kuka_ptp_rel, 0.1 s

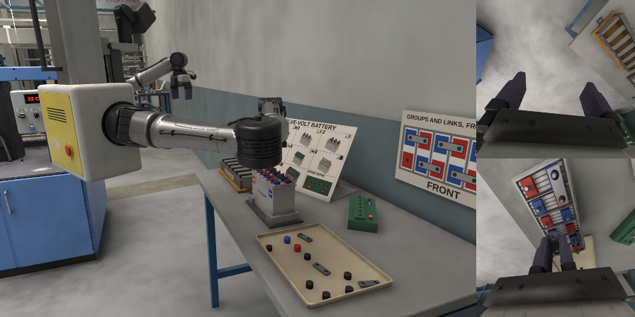R joints 75 83 -69 121 91 -96 -13, 391 -428 189, 0 -1 -100, 78 -63 0, 16. L joints 100 39 -71 88 97 -115 52, 548 232 368, 0 0 -100, 0 -100 0, 94. Torso joints 280. Base. Camera -394 -1015 477, 70 66 -27, 68 -74 -3

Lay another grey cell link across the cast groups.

R: PTP_REL {A1 -0.37, A2 -1.57, A3 0.02, A4 0.30, A5 -0.39, A6 -0.11, A7 -1.08}
R: GRIP(8.1)
L: PTP_REL {A1 0.02, A2 0.00, A3 0.00, A4 -0.04, A5 -0.02, A6 -0.02, A7 -0.05}
